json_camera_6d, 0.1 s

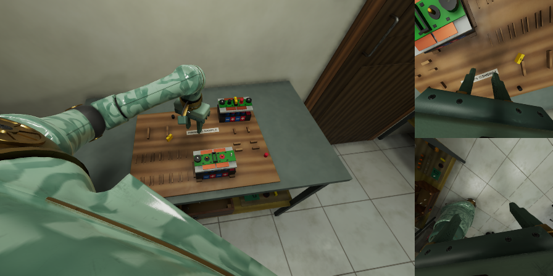R 526 311 348, 0 58 82, 84 44 -31, 110. L -50 -39 650, 0 58 81, -89 -37 26, 37. Base. Head 32 55. Camera 608, 0 -58 -82
{"right": {"position": [0.526, 0.311, 0.348], "rotation": [0.536, -0.690, 0.487, 0.844, 0.439, -0.308], "gripper": 0.110}, "left": {"position": [-0.050, -0.039, 0.650], "rotation": [-0.457, 0.724, -0.517, -0.890, -0.372, 0.265], "gripper": 0.037}, "base": [0.000, 0.000, 0.000], "head": [0.566, 0.957]}

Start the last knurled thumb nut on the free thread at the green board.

{"right": {"position": [0.526, 0.311, 0.348], "rotation": [0.536, -0.690, 0.487, 0.844, 0.439, -0.308], "gripper": 0.110}, "left": {"position": [-0.054, -0.060, 0.672], "rotation": [-0.116, 0.813, -0.570, -0.993, -0.095, 0.067], "gripper": 0.037}, "base": [0.000, 0.000, 0.000], "head": [0.566, 0.957]}
